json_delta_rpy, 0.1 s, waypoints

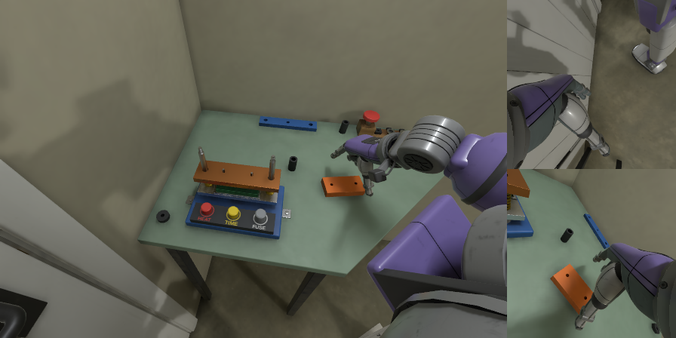R 302 -455 859, -2 -12 -99, 97 -25 1, 80, tips 11 -16 121, 22 113 121, 7 45 63, -11 43 56. L -35 331 403, -62 17 -76, -78 -7 62, 96, tips 15 12 123, 21 -106 124, 4 -106 125, -13 -107 122. Base. Head -36 50. Camera 150 -45 1307, 52 -38 -77, -59 -81 0

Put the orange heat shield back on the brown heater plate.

{"right": {"position": {"x": 0.3, "y": 4.5, "z": -2.6}, "rotation": {"roll": 3.1, "pitch": -0.7, "yaw": -8.6}, "thumb": {"thumb_x": 0.0, "thumb_y": 0.0, "thumb_z": 0.1}, "index": {"index_x": -0.5, "index_y": 0.2, "index_z": -0.3}, "middle": {"middle_x": 0.0, "middle_y": -0.4, "middle_z": 0.0}, "ring": {"ring_x": 0.5, "ring_y": -0.4, "ring_z": 0.3}}, "left": {"position": {"x": -0.7, "y": 0.5, "z": -0.1}, "rotation": {"roll": 0.2, "pitch": 0.1, "yaw": -0.1}}, "base": {"forward": 0.1, "left": 0.1, "turn_left": 0.0}, "head": {"pan": 0.1, "tilt": 0.0}}
